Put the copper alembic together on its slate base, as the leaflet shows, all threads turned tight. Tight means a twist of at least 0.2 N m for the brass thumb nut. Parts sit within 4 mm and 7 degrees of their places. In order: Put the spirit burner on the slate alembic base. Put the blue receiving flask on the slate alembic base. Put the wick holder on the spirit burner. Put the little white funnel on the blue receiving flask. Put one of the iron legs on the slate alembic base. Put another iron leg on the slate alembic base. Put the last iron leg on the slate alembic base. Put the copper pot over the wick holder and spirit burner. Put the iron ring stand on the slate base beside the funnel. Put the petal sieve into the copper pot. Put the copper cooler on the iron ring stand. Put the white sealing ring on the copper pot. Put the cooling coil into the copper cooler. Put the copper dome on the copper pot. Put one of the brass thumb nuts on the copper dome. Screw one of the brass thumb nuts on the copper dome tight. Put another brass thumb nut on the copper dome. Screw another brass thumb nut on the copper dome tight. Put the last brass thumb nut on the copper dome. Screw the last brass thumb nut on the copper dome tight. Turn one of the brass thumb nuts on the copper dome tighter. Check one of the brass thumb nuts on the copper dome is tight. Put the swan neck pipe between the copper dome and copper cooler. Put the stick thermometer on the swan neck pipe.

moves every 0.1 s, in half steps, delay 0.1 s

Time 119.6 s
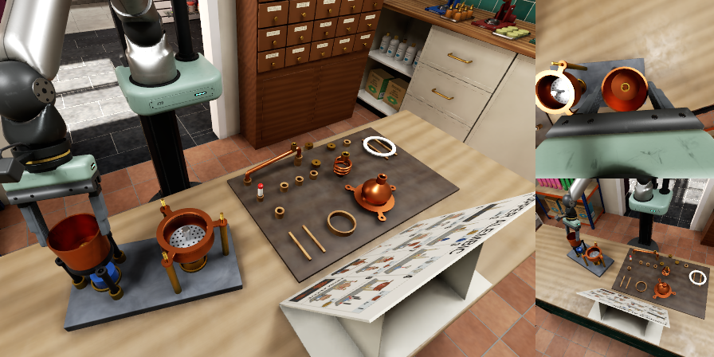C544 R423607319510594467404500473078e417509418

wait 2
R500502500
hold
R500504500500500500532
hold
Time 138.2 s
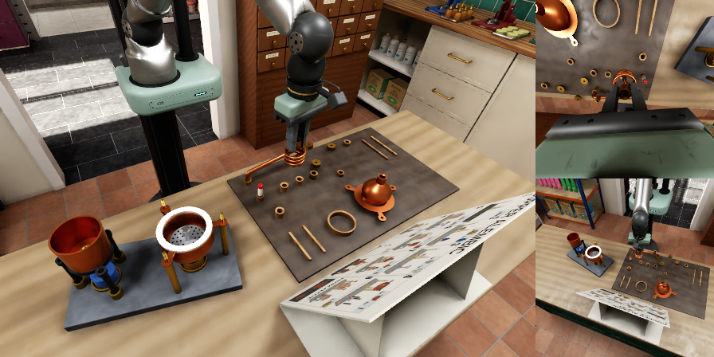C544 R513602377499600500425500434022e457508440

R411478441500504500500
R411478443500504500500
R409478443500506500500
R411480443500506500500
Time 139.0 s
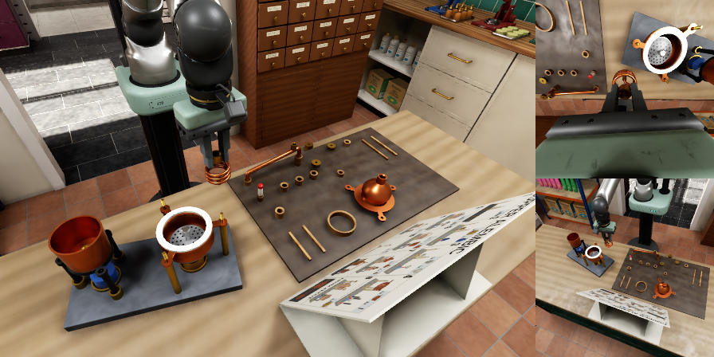C544 R473592351499600500419500441022e439505430

R411478443500506500500
R411480441500506500500
R409480441500506500500
R409478442500506500500
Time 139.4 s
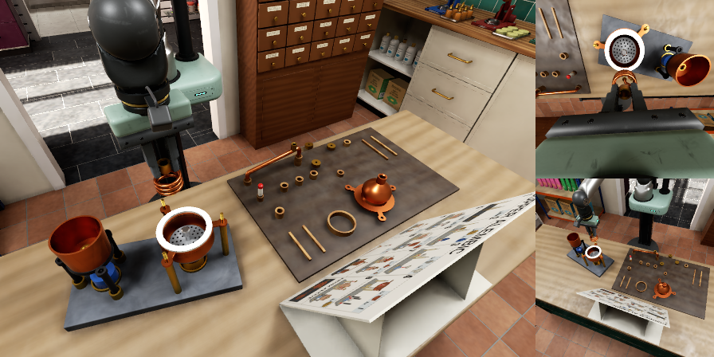C544 R453587338500600501417500444022e431508422

R411478443499504502500
R412480444497504501500
R416484445500506500500
R423490450500506500500
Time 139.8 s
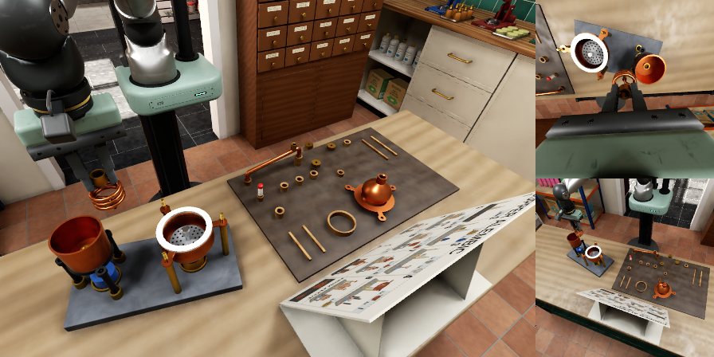C544 R433583325499600500415500447022e423516413

R450510468
R479524487
R495518496
hold
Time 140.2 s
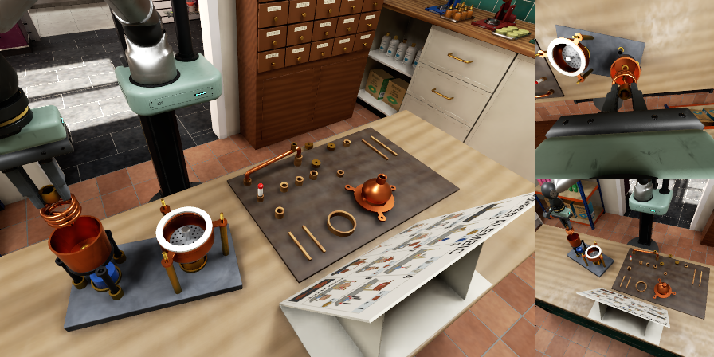C544 R423585319499600500414500449022e419520409

hold
hold
R500500500
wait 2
R500510500501500498500
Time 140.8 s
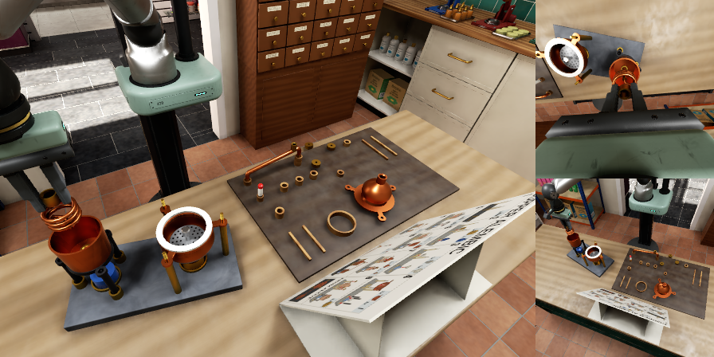C544 R423586319499600500414499449022e419520409

R500522500
R498528499
R500530500
R500534500
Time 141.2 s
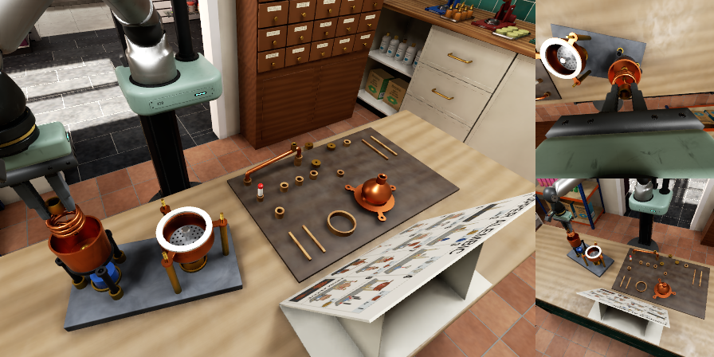C544 R423592319500600500414500449022e419521409

R502538501
R502540501
R500538500
R500534500
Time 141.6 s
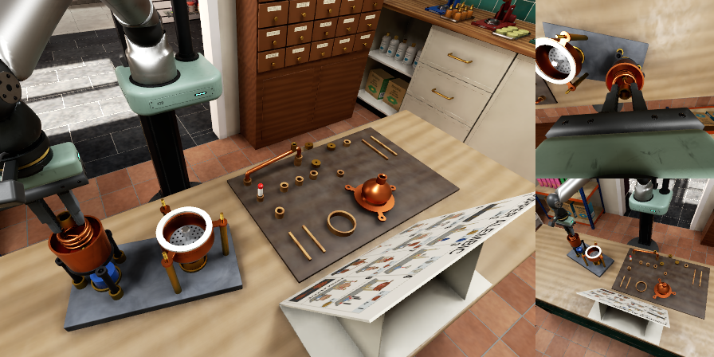C544 R423600319500600501414500449022e420523408

R500528500
R500516500
hold
hold
R500504500500500500510
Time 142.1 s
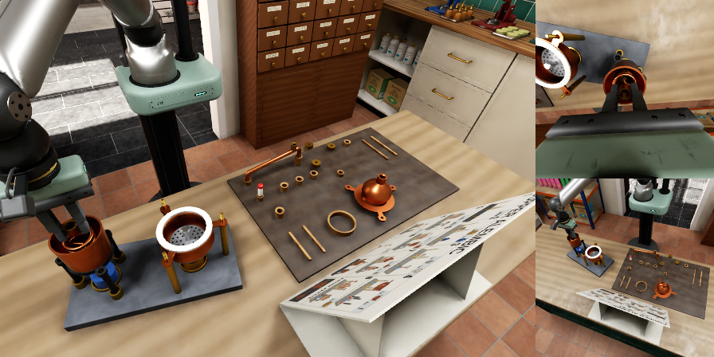C544 R423604319500600500414500449022e420524407

hold
hold
hold
R500488500
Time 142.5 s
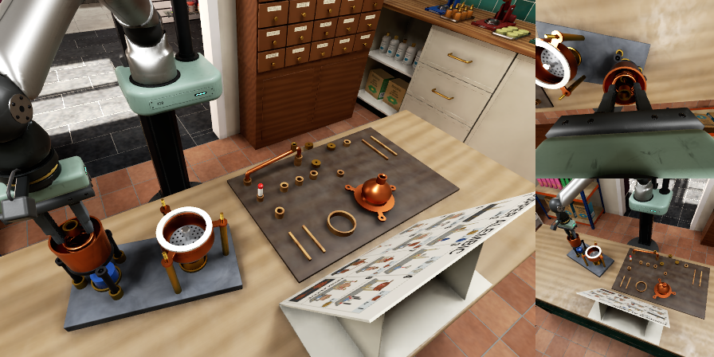C544 R423604319500600500414500449032e420524407

R500468500
R509446504
R526428510499498497500
R552442521497498497500
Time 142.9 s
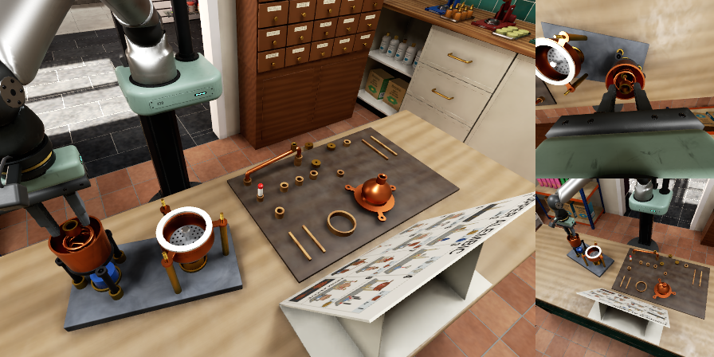C544 R425596320500600500414500449032e420520410

R580478532493496495500
R599506539493494495500e546462542
R600514541493494497500
R600516540491496494500
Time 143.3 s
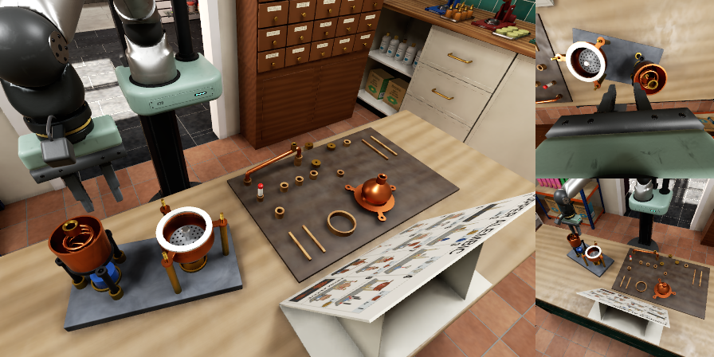C544 R443592327504600495416501446032e429512418

R600518540491496494500
R600518540493494495500
R600518540493494495500
R600516540491496494500
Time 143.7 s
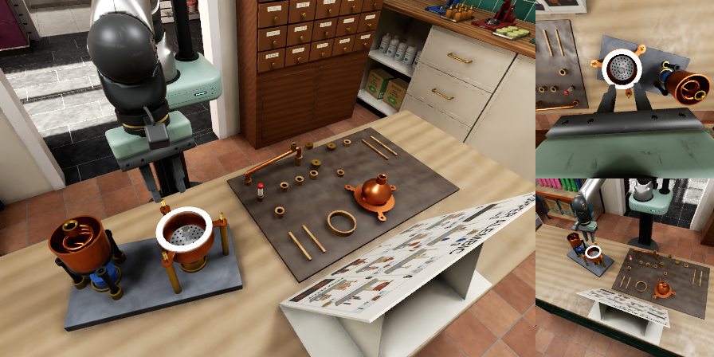C544 R466596336508599489418500442032e437508425

R600516540492496493500
R600516540494494493500
R600516540493494495500
R600518541491494494500
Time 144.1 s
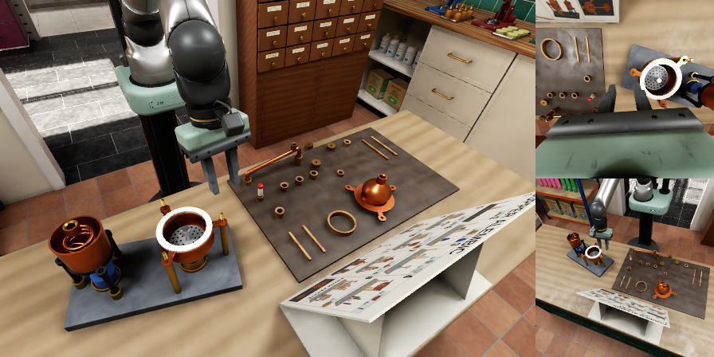C544 R488599345513598484421501439032e445508430

R600518541492496493500
R599516539492496493500
R600516540491494494500
R602516542493494495500
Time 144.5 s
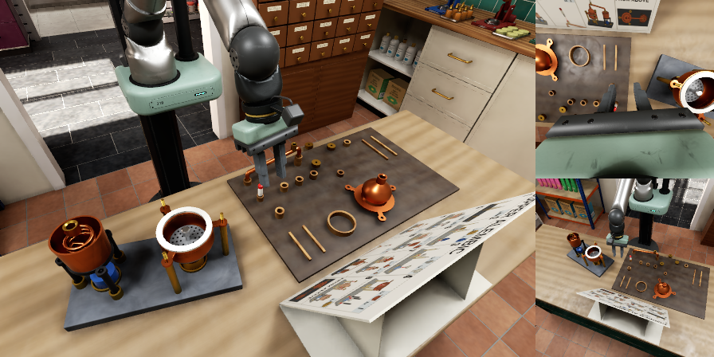C544 R511603354518596479423500436032e455510435

R600516540494494493500
R600518540492494493500
R600518540492496493500
R600516540492496493500
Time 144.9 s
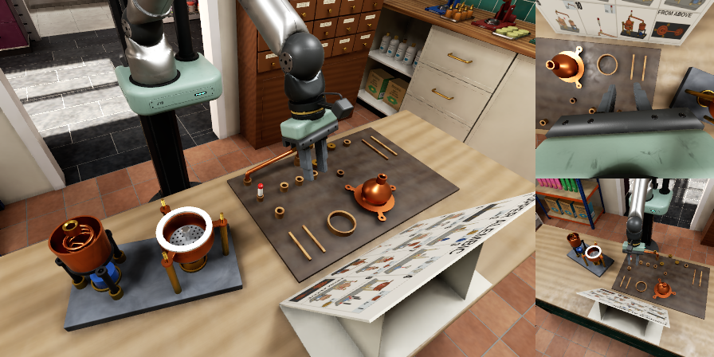C544 R533607363523594474426500433032e465515439

R600516540492494493500
R600516541492494493500
R600516541494494493500
R599518539494494493500
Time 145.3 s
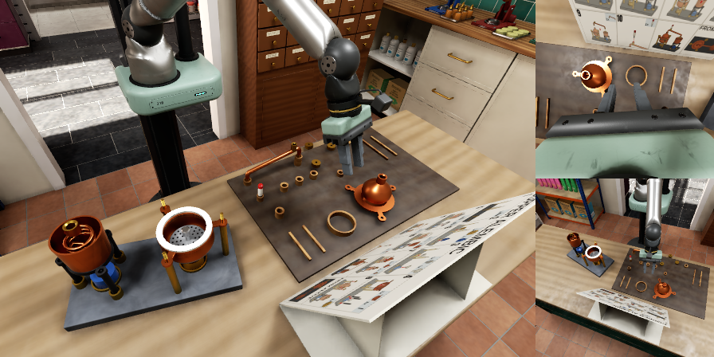C544 R556611372529591470428500430032e476524444

R591520536494496493500
R568526529494498493500
R535532514497498497500
R513526505
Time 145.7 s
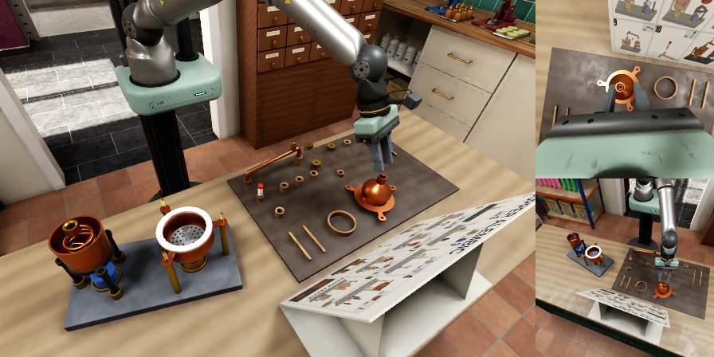C544 R573616379534588468430500428032e484534447

R504512501
R502502501
hold
hold
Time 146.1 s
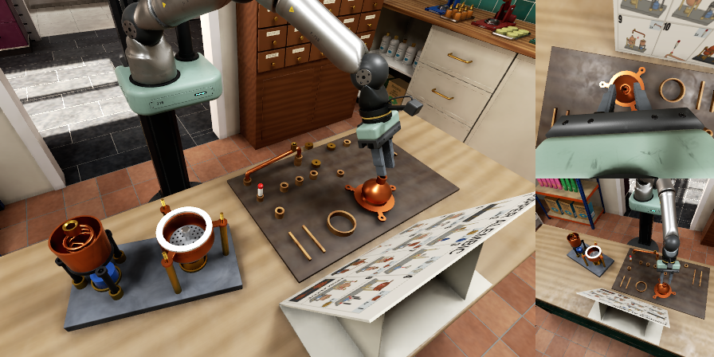C544 R574619380534588468431500428032e485535447

hold
hold
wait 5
R499518502
R499534502498500499500
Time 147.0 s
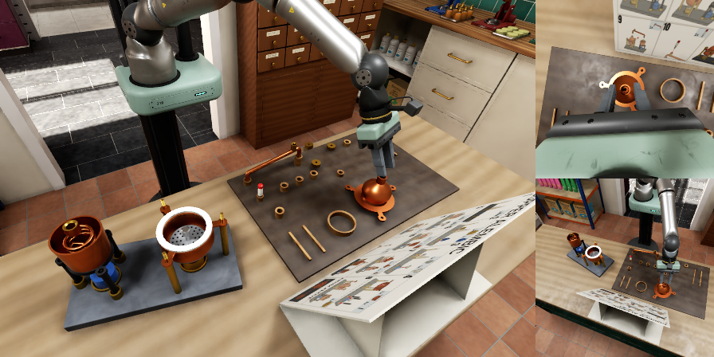C544 R574620380534588468431500428032e485536447

R499538502
R500530500
R498518499
hold
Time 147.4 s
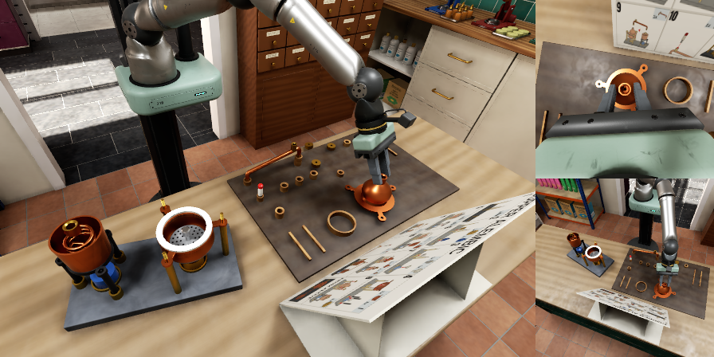C544 R574627380534588467431500428032e486538447

hold
hold
R500500500500500500468
R500500500
hold
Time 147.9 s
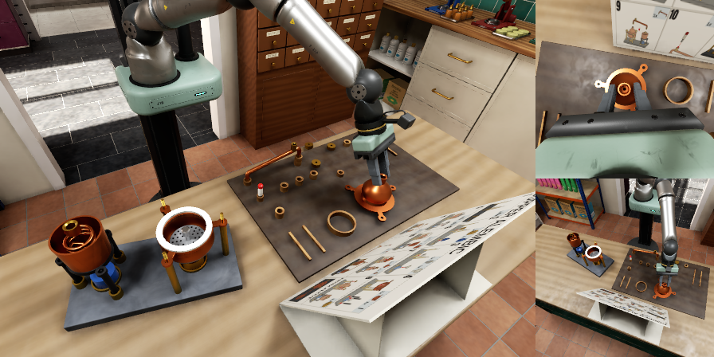C544 R574627380534588467431500428021e486538447

hold
R500498500
R500482500
R494460498
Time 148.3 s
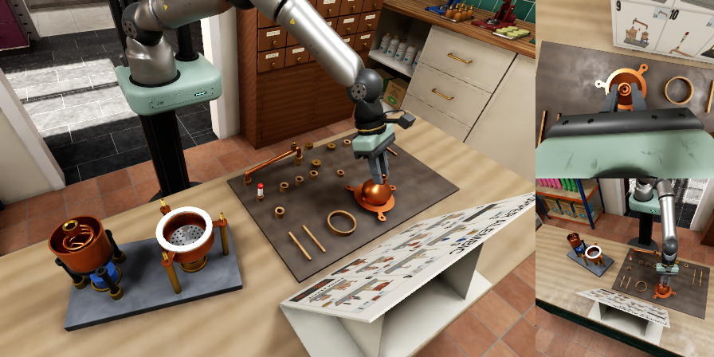C544 R574626380534588467431500428021e486538447

R480438490500502500500
R460426482
R438436471500504500500
R421454465500506500500
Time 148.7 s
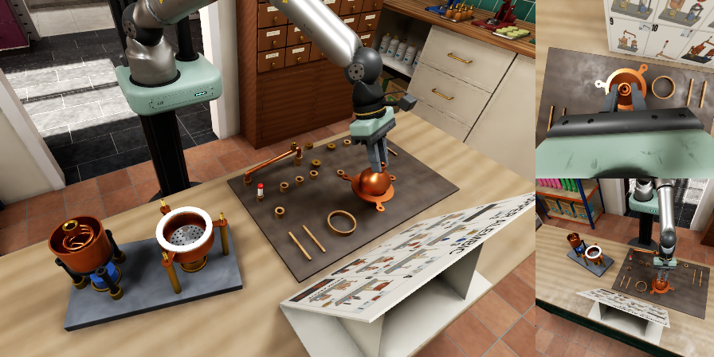C544 R565612376533588467429500429021e479526447

R413464459500506500500
R410464460500506500500
R410464460500506500500
R412466461500506500500e455458495
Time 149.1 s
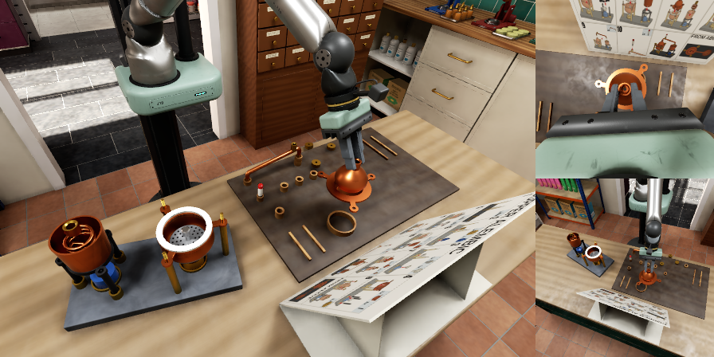C544 R545604367532588465426500433021e467514444

R412466461500508500500
R412466461500508500500
R411466458500506500500
R410466460500506500500
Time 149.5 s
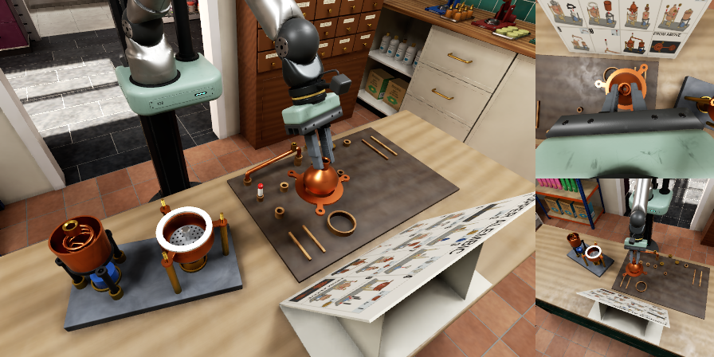C544 R526597358530588464423500437021e456506442

R410466460500506500500
R412466461500506500500
R412466461500506500500
R412466461500506500500
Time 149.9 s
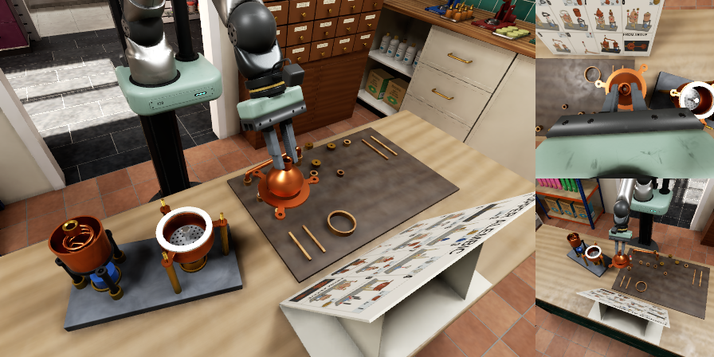C544 R506590349528588463420500440021e445500441

R411466458500508500500
R410466460499508502500
R412466461497506501500
R412466461498506499500
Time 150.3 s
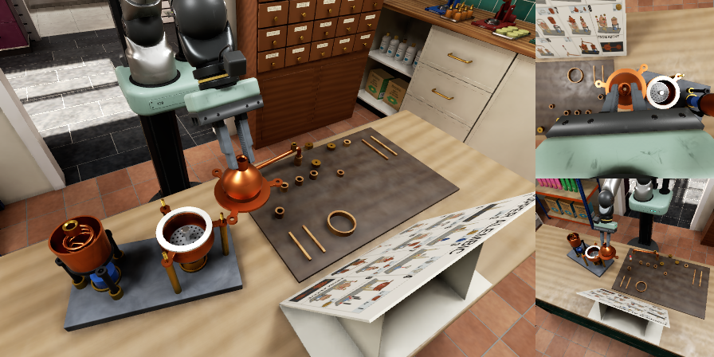C544 R488583341526588461417500444021e438497440

R410474460500506500500
R412484461500506500500
R431516468500506500500
R452546479
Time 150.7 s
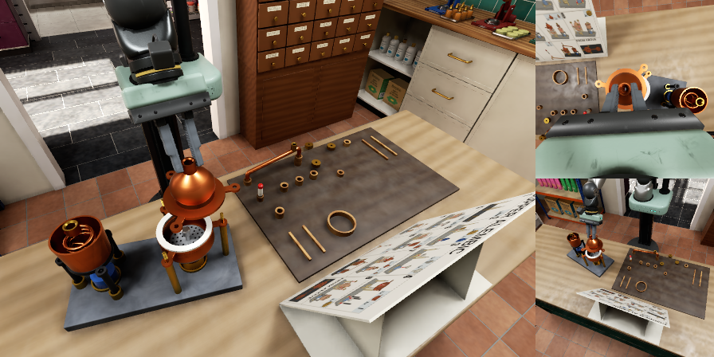C544 R467580332524588460414500449021e428496436

R477552489
R493538497
R499518502
hold
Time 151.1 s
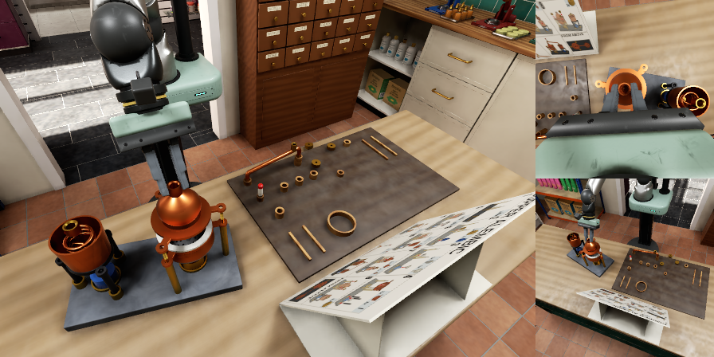C544 R464590330524588459414500449021e427499433

hold
hold
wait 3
R499510502498502499500
R497520501
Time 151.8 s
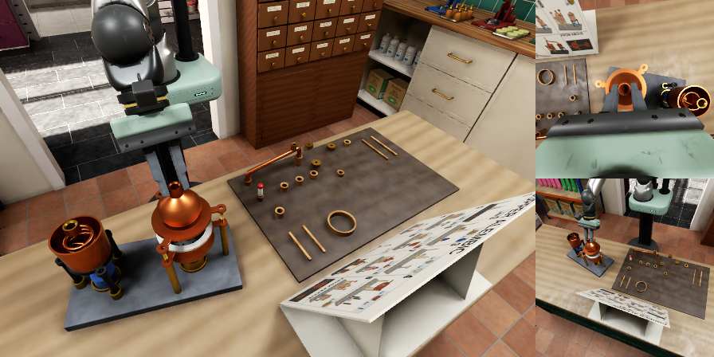C544 R464590330524588459414500449021e427499433

R499522502
R500518500
R500514500
R499514502
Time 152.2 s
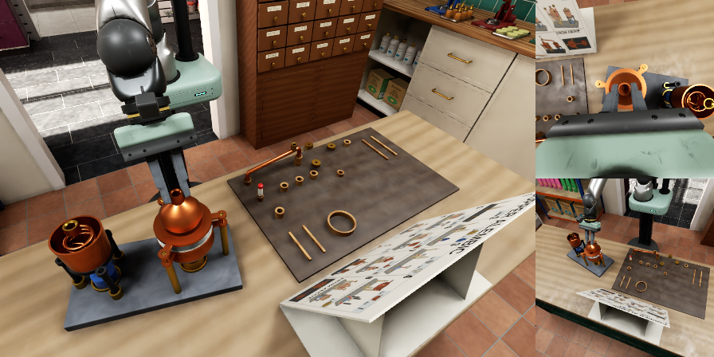C544 R464595330524588459414500450021e427500431

R499514502
R500512500
R500506500
hold
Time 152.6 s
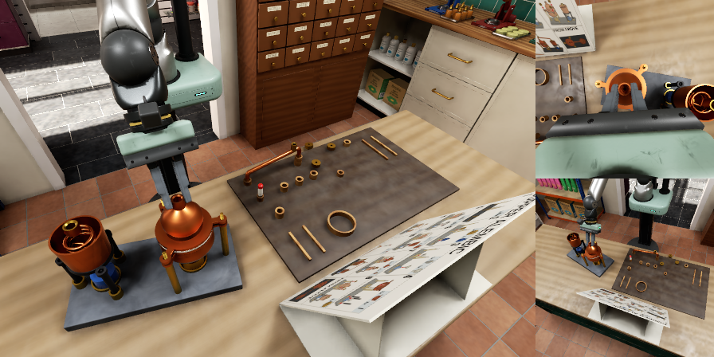C544 R464598331524588459414500450021e427501430

hold
R500504500500500500510
R500504500500500500509
R500502500
hold
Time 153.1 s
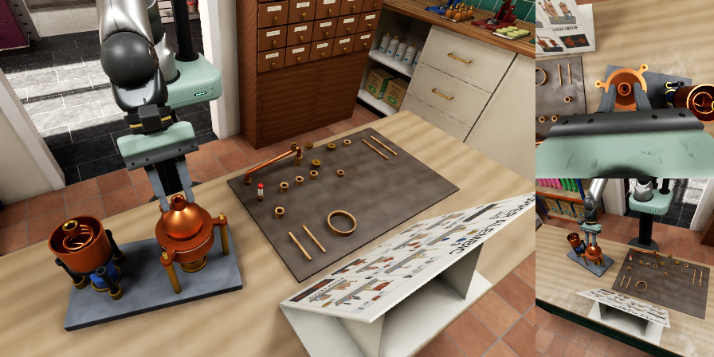C544 R464598330524588459414500450030e427501430

R499488502
R500470500
R507454509502498501500
R523444524504494501500
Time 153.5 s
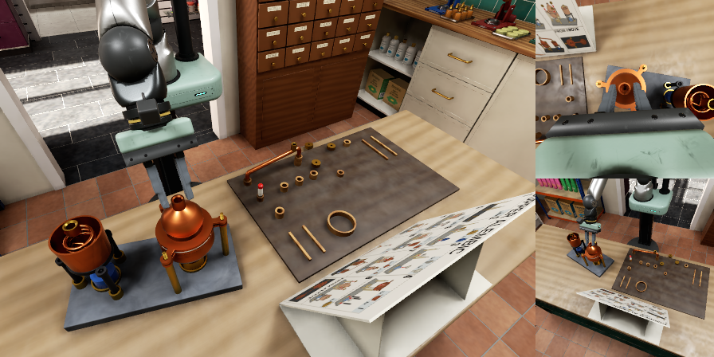C544 R464593331524588459414500449030e427499432

R541460542505488504500
R556504561509484506500
R565536569510480506500
R566544571510480508500
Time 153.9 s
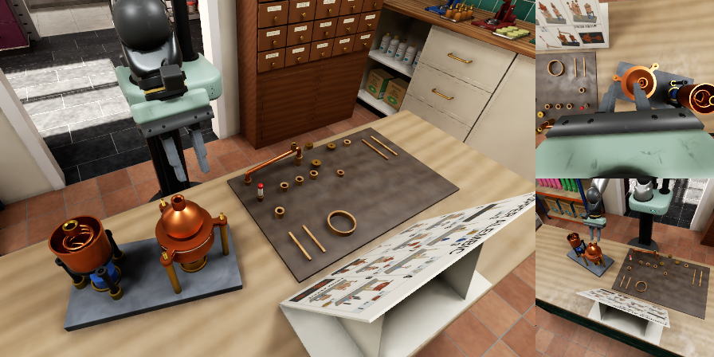C544 R474590342525591466419500441030e430496437

R566544573510480508500
R566544571510480508500
R565544571510482508500
R565544571509482510500
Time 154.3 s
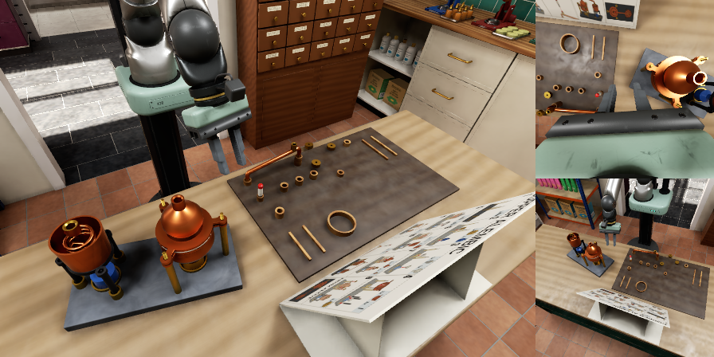C544 R489599358524594477429500429030e437498439

R565542571509480510500
R565544571507480509500
R565542571507480509500
R565542571507480509500
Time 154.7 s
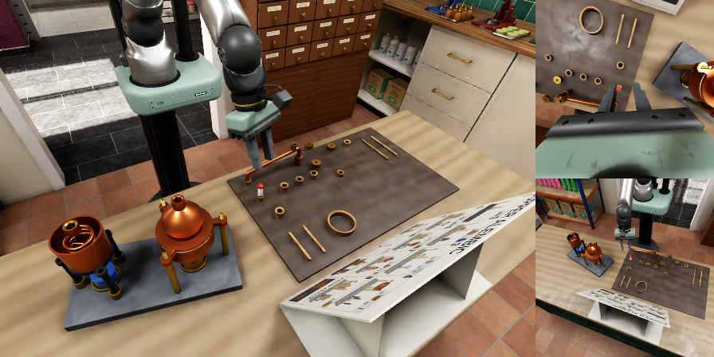C544 R504609374519597486441500419030e447501440

R563544570507482509500e553524512
R563544570506482511500
R565542571506480511500
R563542568505480510500
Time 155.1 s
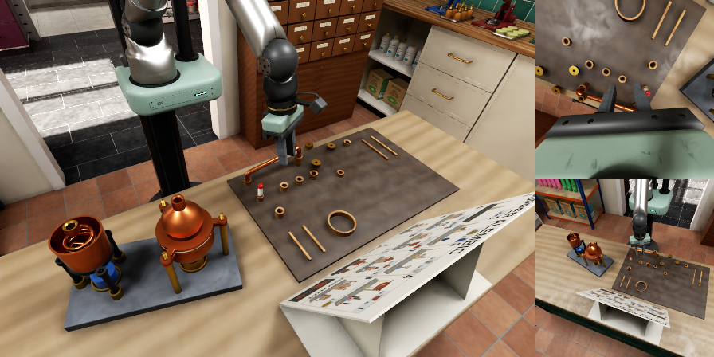C544 R518619390513599493453500411030e459507443

R563542570505482510500
R563542570505482510500
R560544567505482510500
R556546561503482510500
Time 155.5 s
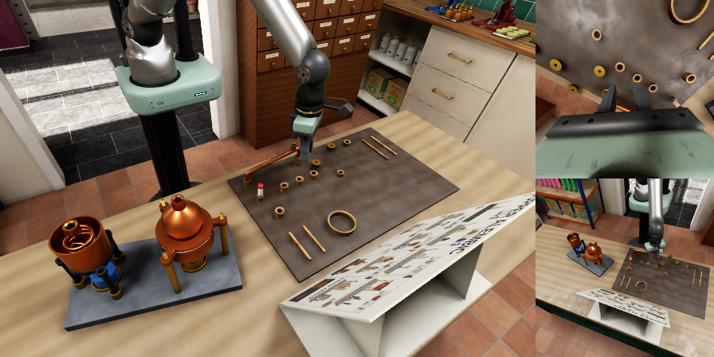C544 R532629405505600498467500406030e471516446

R543544545502486507500
R521538523
R506526507502498501500
R500512500
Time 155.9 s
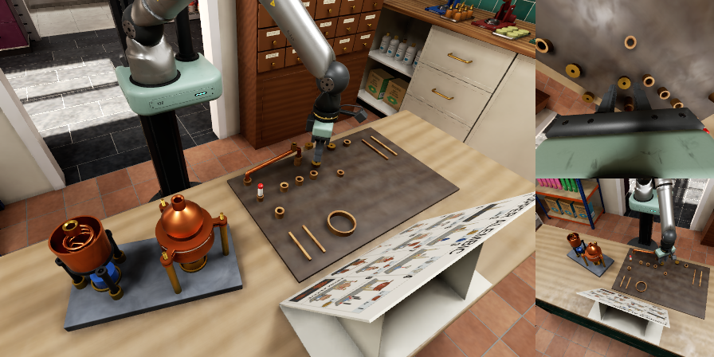C544 R539638413500600500475500403030e477523447

hold
hold
hold
R500500500500500500505
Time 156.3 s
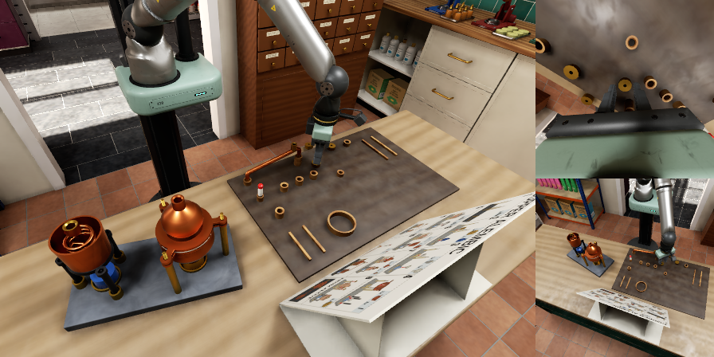C544 R539638413500600500475500403030e477523447

hold
hold
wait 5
R498514499
R496526500
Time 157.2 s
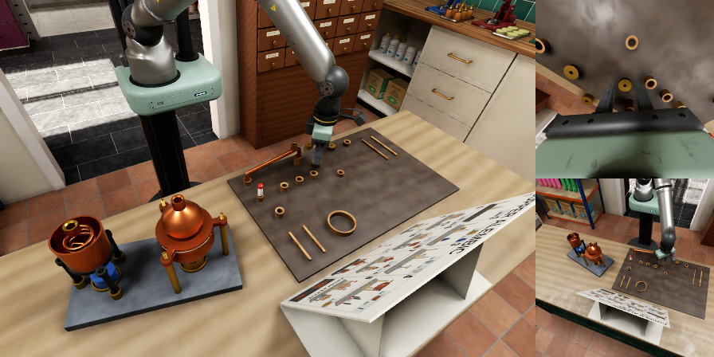C544 R539639413500600500475500403035e477524447

R497528501
R500524500
R500514500
hold
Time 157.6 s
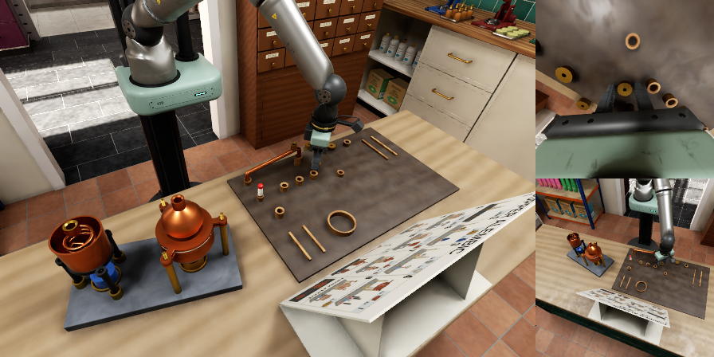C544 R539645413500600500475500403035e479526446

hold
R500500500498500499465
hold
hold
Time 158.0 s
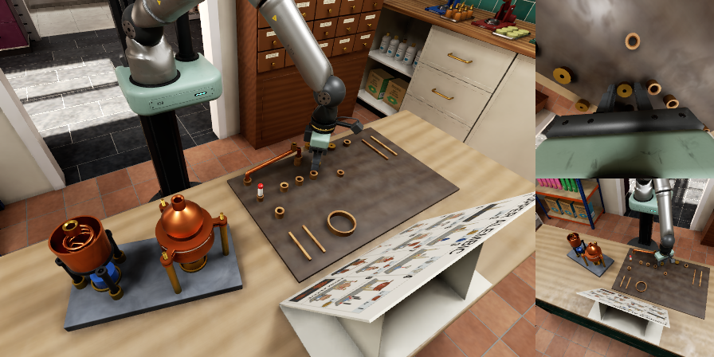C544 R539644413501600500475500403024e479526446

hold
R499488497
R497468497499498502500
R486454481501490503500
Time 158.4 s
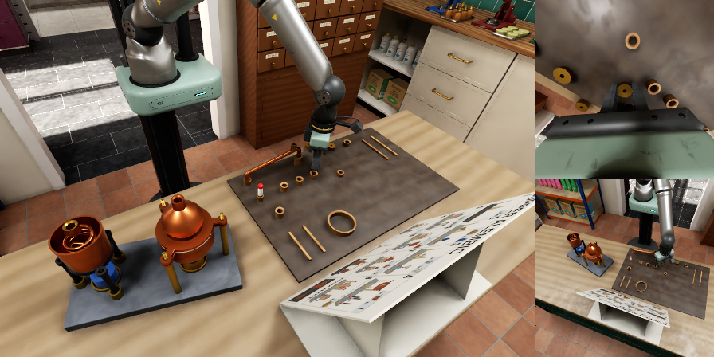C544 R539643413501600499475499403024e478524447

R467452457502478501500
R450454435500470500500
R445458427500466500500
R444462424500462500500
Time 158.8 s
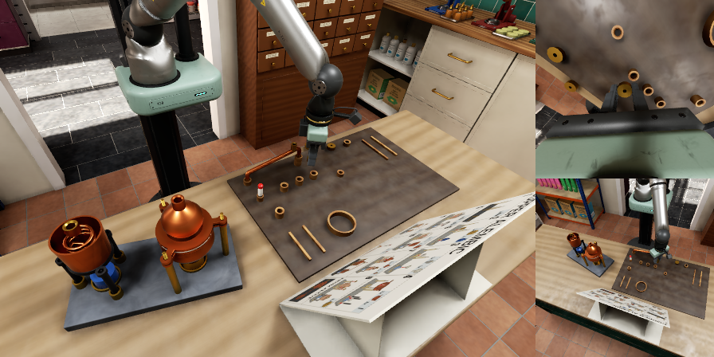C544 R531632402500600499493499400024e468518440

R442462423500462500500
R439462425500464500500
R442462423500464500500
R445462422499462502500
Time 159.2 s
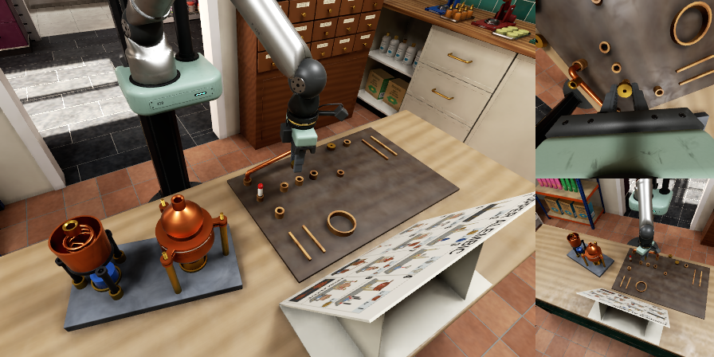C544 R517624385500600500522499403024e457515431

R443462422499462502500
R441464425500464500500
R441464425500464500500
R442462423500462500500
